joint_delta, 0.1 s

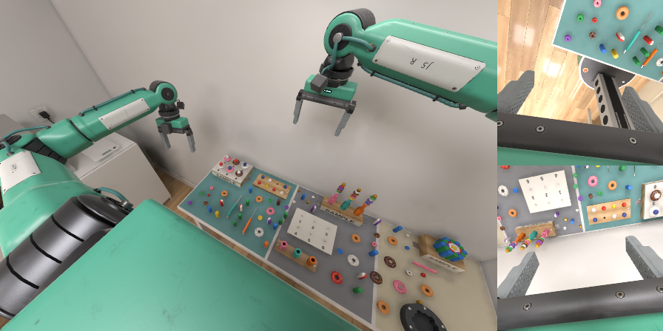R joints 106 7 -88 81 -75 97 -105, 574 71 512, 0 0 -100, 0 100 0, 110. L joints 12 81 -8 105 93 -104 30, 428 535 335, -19 -14 -97, 22 -97 10, 110. Torso joints 802. Base. Camera 124 42 791, 58 33 -75, 49 -87 0

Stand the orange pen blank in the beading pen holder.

R499501500501500499500500 L541410404500441498550500 T501 B500500500
